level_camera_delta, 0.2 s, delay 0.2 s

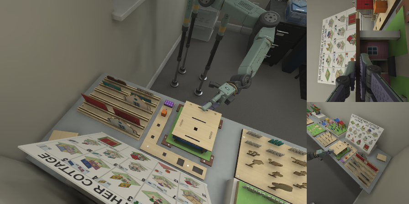R 214 545 329, -80 0 -60, 0 100 0, 5. Base. Camera 621, 0 83 55, 100 1 0

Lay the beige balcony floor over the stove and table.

R500501500500500500518 B500500500
